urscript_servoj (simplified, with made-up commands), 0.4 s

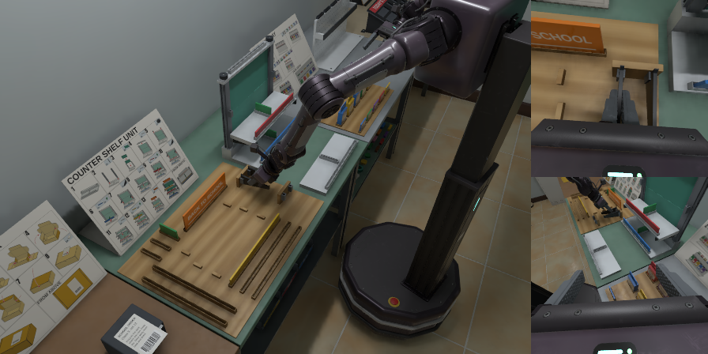R joints 84 82 -111 113 -28 34 45, 417 -185 313, 11 83 -54, 99 -14 0, 110. L joints 55 66 -121 80 8 -21 112, 456 474 47, 58 15 -80, 25 -97 0, 6. Torso joints 887. Base. Camera -360 1251 1137, 50 -52 -69, -72 -69 0
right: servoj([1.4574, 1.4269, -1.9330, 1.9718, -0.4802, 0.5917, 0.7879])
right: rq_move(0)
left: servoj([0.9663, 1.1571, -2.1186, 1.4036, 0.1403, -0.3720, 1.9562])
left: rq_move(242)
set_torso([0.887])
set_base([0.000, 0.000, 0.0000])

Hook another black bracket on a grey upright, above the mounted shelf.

left: servoj([1.0259, 1.2524, -2.0911, 1.5191, 0.0772, -0.3896, 1.9117])
left: rq_move(255)
set_base([0.000, 0.000, -0.0002])
